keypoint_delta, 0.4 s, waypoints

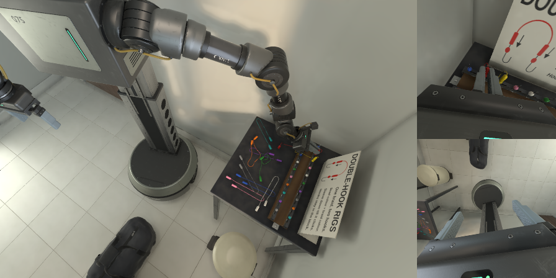R -534 501 355, 0 100 0, -97 0 25, 110. L 466 838 410, 79 53 -30, -35 0 -94, 8. Base. Camera 1689, -2 87 49, 100 3 0

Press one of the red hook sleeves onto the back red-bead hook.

R502500499499500501499500501 L501510500500501504497501495 B500500500
